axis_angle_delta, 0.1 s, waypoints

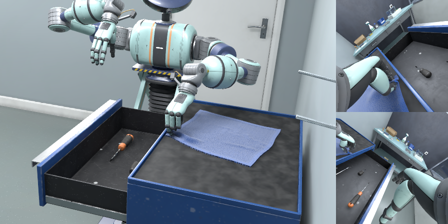R 516 -89 342, 0 0 -100, 100 0 0, 96, tips 15 -12 123, 21 106 124, 4 106 125, -13 107 122. L 710 244 175, 1 1 -100, -98 21 -1, 0, tips 16 -38 121, 16 -58 123, 6 -43 67, -10 -41 60. Camera 1979 574 779, -89 -25 -38, -29 96 6

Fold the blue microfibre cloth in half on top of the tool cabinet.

right position: 0.0 0.1 0.0
left position: -0.4 0.1 -0.2; rotation: 0.76 0.63 0.20 0.5; thumb: 0.1 -0.7 -0.1; index: 0.0 0.6 -0.1; middle: 0.0 -0.1 -0.3; ring: 0.0 -0.1 -0.3
